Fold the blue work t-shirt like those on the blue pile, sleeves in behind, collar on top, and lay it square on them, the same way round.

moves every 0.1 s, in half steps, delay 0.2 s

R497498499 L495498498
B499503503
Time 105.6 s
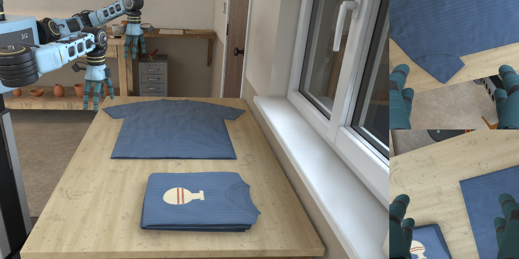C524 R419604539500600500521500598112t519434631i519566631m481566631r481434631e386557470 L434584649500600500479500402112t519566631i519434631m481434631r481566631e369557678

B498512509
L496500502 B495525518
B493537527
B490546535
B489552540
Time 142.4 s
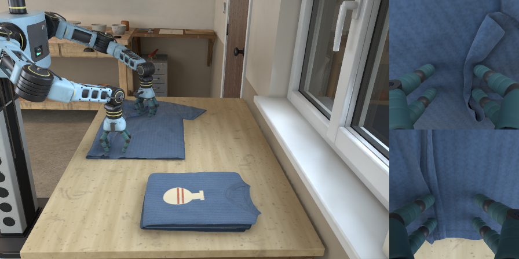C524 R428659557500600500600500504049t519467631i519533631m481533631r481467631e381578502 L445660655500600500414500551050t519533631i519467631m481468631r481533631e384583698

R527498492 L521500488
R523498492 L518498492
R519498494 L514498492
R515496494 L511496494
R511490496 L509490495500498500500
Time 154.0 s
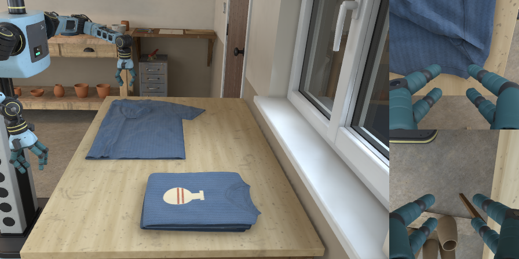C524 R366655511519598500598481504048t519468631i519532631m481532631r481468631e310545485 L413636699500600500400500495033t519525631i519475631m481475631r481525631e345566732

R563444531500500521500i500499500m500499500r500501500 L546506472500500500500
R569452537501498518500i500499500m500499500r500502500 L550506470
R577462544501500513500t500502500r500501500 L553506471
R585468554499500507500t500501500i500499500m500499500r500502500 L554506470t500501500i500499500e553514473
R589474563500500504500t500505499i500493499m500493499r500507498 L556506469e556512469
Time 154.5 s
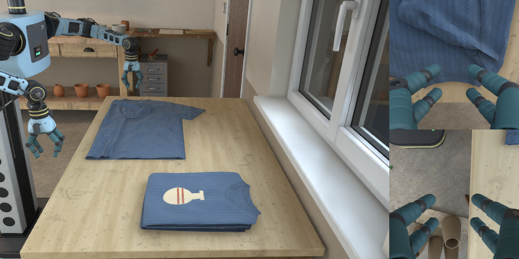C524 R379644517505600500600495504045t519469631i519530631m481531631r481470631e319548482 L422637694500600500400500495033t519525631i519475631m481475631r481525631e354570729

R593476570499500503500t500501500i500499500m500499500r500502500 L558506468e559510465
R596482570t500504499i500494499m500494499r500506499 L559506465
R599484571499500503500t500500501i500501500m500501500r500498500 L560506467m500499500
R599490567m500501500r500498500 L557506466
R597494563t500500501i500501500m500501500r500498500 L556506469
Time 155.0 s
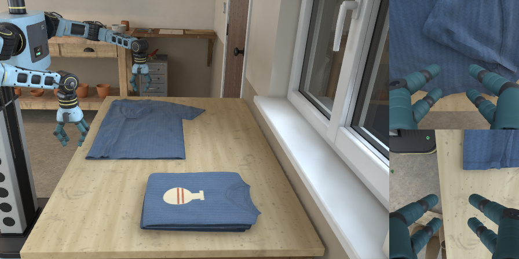C524 R398639530501600500600499504037t519473631i519526631m481526631r481475631e341560480 L435639687499600500400499495035t519525631i519475631m481475631r481525631e366573722

R593498556e598528542 L553506468
R592502550t500502499i500499500m500499500r500501500e592522547 L553506471r500501500
R589506545t500501499r500500501 L550506470
R583508539t500501499 L547504474
R577510535 L544504476
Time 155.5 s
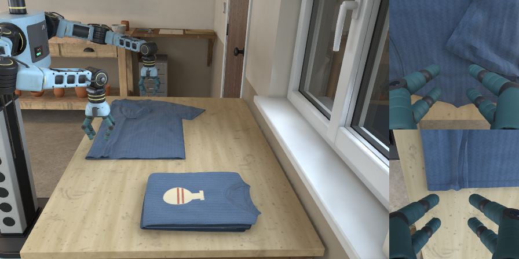C524 R419638541499600500600501504037t519474631i519527631m481527631r481473631e364568487 L446640680499600500400499495035t519525631i519475631m481474631r481526631e376575712

R571512529i500499500m500499500r500502499 L539502479
R564512524r500501499 L532504480
R555512520t500500501r500501500 L527502483
R535508513 L517502489
R517504506
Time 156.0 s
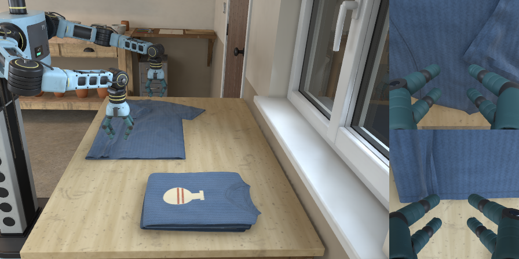C524 R435640548499600500600501504035t519474631i519526631m481526631r481474631e378572497 L455641675500600500400500495035t519525632i519475631m481474631r481526631e384576703

hold
hold
hold
hold
B502500500
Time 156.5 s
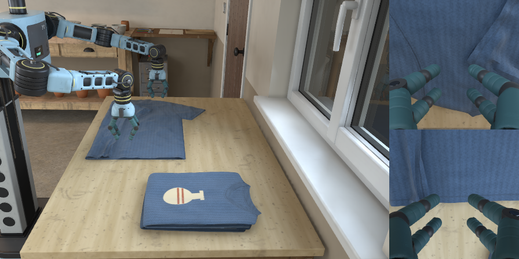C524 R438641549500600500600500504035t519474631i519526631m481526631r481474631e381573500 L457642674500600500400500495035t519525631i519475631m481474631r481526631e385576700

B509500500
B520500500
B530500500
B539500501
B546500501
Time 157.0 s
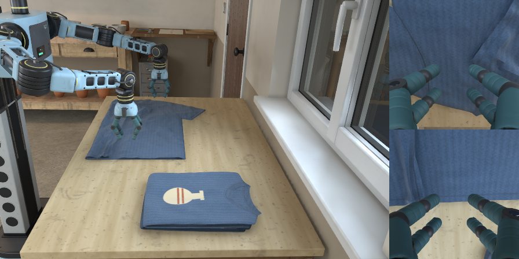C524 R443641549501600500600499504035t519474631i519526631m481526631r481474631e384573500 L461641674500600500400501495035t519525632i519475631m481474631r481526631e389576700

B550501501
B551501500
L496496500 B551500500
B549500500
B544500501
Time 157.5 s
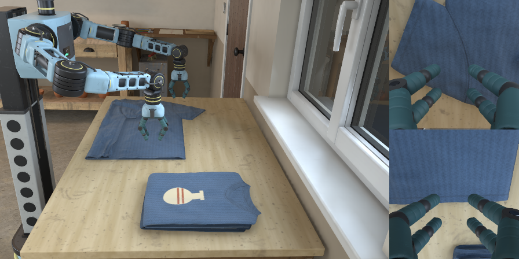C524 R466642551500600500600500504035t519474631i519526631m481526631r481474631e408573501 L484642676500600500400500495035t519525632i519475631m481474631r481526631e412576702

B536501501
B528500500
B518500500
hold
hold
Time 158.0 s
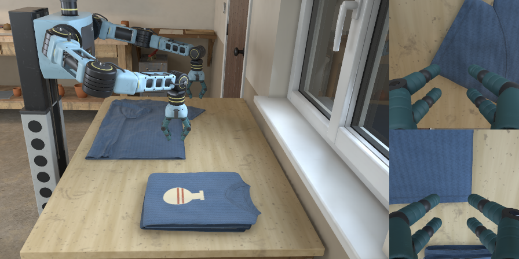C524 R488641552500600500600500504035t519474631i519526631m481526631r481474631e429573502 L507642677500600500400500495035t519525632i519475631m481474631r481526631e433576703

hold
hold
hold
hold
hold
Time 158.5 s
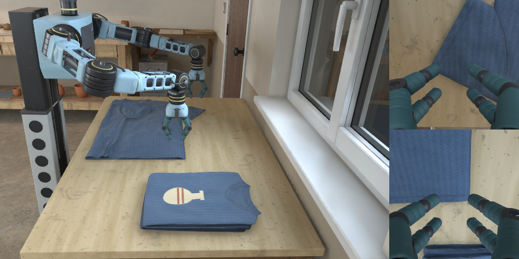C524 R488641552500600500600499504035t519474631i519526631m481526631r481474631e431573502 L507641677500600500400500495035t519525632i519475631m481474631r481526631e435576703

hold
hold
hold
hold
R503508501 L501508502r500499500
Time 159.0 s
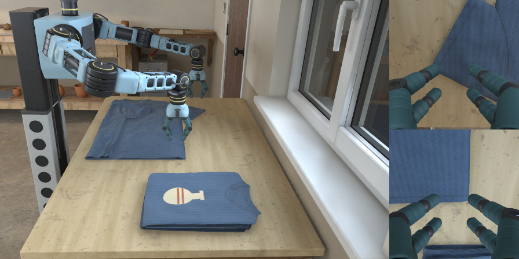C524 R489641552500600500600500504035t519474631i519526631m481526631r481474631e431573503 L507641677500600500400500495035t519525632i519475631m481474631r481526631e435576703

R505516504 L503516505
R507528505 L506526506
R510534506 L507534508500502500500
R510540506 L506540506
R510544506 L504544507
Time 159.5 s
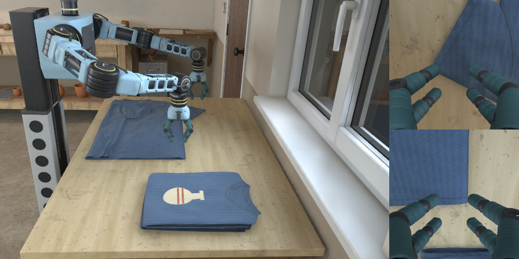C524 R490644553500600500600500504035t519474631i519526631m481526631r481474631e432574504 L508644678500600500400500495035t519525631i519475631m481474631r481525631e436577702

R506546506500500500500 L503546505
R502548504 L502546504
R501546502 L499546503
R498542501 L498542501
R498538501 L498536501
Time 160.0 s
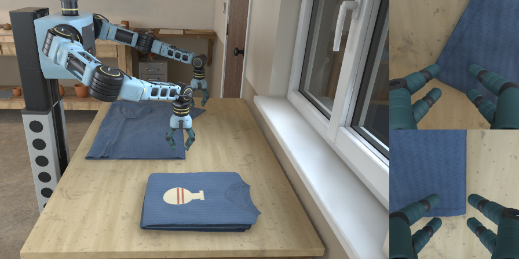C524 R492654554499600500600501504035t519474631i519526631m481526631r481474631e434578507 L510654679500600500400500496035t519525631i519475631m481474631r481525631e437581698

R498530501 L497530499
R498520501 L498518501
hold
hold
hold
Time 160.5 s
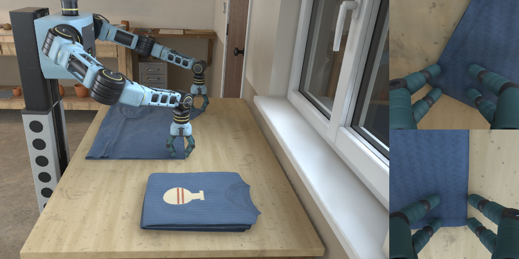C524 R492661554500600500600500504035t519474631i519526631m481526631r481474631e434581509 L510661679500600500400500496035t519525632i519475631m481474631r481525631e437584694

hold
R497500499 L496500500
R497502499t500500499 L496502500
L496504500
R498502501 L497504499
R498502501 Lr500501500
R500504500
Rt500500501 Lt500500499
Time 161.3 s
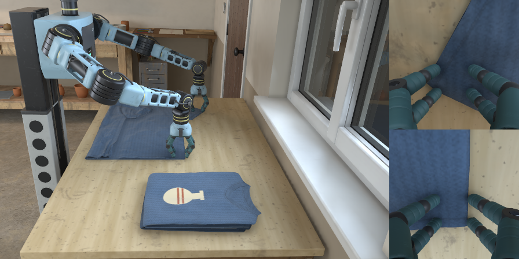C524 R492661554500600500600500504035t519474631i519526631m481526631r481475631e434581509 L510661679500600500400500496035t519525631i519474631m481474631r481525631e437584694

Rr500501500 L497504499t500499500i500501500m500501500r500499500
Rt500510498i500484496m500484496r500517495 Lt500492498i500511497m500511497r500489497
Rt500521492i500468487m500468487r500533486 Lt500485496i500522493m500522493r500478493
Rt500526489i500463481m500463481r500538480 L498504501t500480492i500530487m500530487r500470487
R498502501t500515494i500479490m500479490r500521490 L498502501t500488496i500517493m500517493r500482493
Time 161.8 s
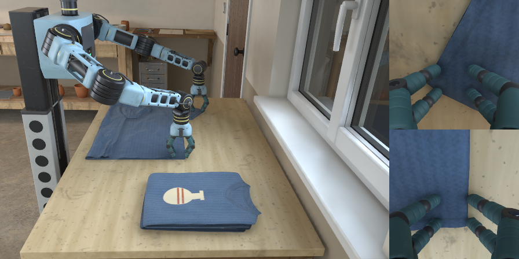C524 R492661554499600500600501504030t519476631i519522630m481523630r481478630e435581510 L510661679500600500400500496031t519523631i519477630m481477631r481523631e437584693

Rt500504500i500497500m500492498r500508498 Lt500496500i500503500m500505499r500495499
R496500500t500500502i500502503m500497501r500503501 L496500500t500500502i500498503m500501501r500499501
R497502499t500499503i500504504m500500502r500500502 L496502500t500501502i500496503m500499502r500501502
R498504501t500498502i500504503m500501501r500499502 Li500496503m500498502r500502502
R498506501t500498502i500504503m500501502r500498502 Lt500502502i500496502m500497502r500503502
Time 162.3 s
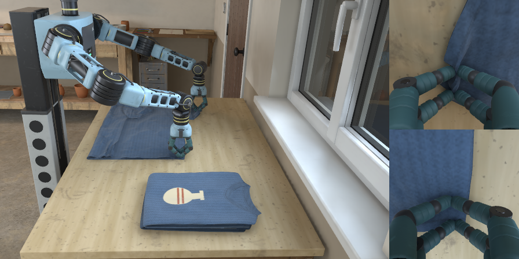C524 R492662554500600500600500504000t519491627i519503624m481507626r481495626e434582510 L510662679500600500400500496001t519510627i519493626m481492626r481508627e437584693

Ri500504503m500502502r500498502 L498504501t500503502i500496502m500497502r500503502
Rt500497502i500504502m500503502r500497502 L498506501i500496502m500497502r500503502
R498506501i500504502r500497502
Rt500495502i500506502m500506502r500494502 L497506499t500505502i500495502m500496501r500505502
Rt500491502i500511502m500510502r500489502 Lt500508502i500492502m500493501r500509502
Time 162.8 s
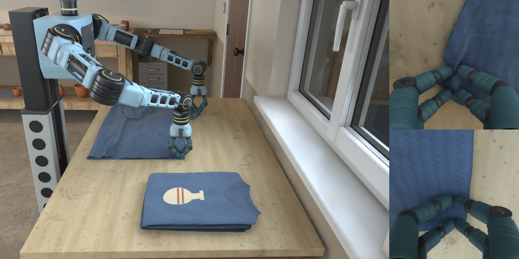C524 R492662554500600500600500504000t519491629i519507628m481508629r481494628e434582510 L510662679500600500400500496004t519511629i519490629m481489629r481510629e438584693

R498504501t500489502i500513502m500513502r500486502 L498504501t500510502i500490502m500491501r500511502
Rt500489502i500512502m500512502r500486502 Lt500509501i500490502m500492501r500510501
Rt500489502i500511502m500511502r500486503 Lt500508501i500491502m500494501r500509501
Rt500490502i500506501r500488503 L496506500t500507501i500492502m500495501r500508501
Rt500492502i500501501m500502501r500490503 Li500492502
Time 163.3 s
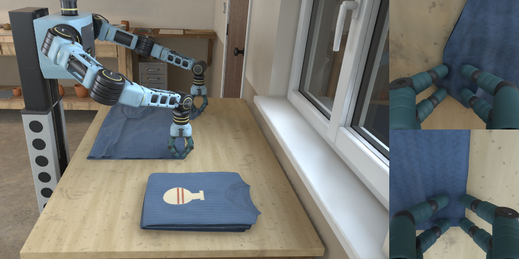C524 R492662554500600500600500504017t519484630i519517630m481516630r481486629e434582510 L510662679500600500400500496018t519517630i519483630m481481631r481517630e438584693

R497506499t500496501i500499500r500494501 L496504500t500502501i500496501m500499500r500504501
R497506499t500510497i500483494m500483494r500514495 Lt500491498i500514496m500516495r500486496
Rt500521492i500469485m500468485r500530486 Lt500480492i500529486m500531485r500470486
Rt500528486i500462476m500461475r500539476 Lt500473486i500539476m500539476r500461476
Rt500520490i500474483m500473483r500528483 L498502501t500481491i500527484m500527484r500473484
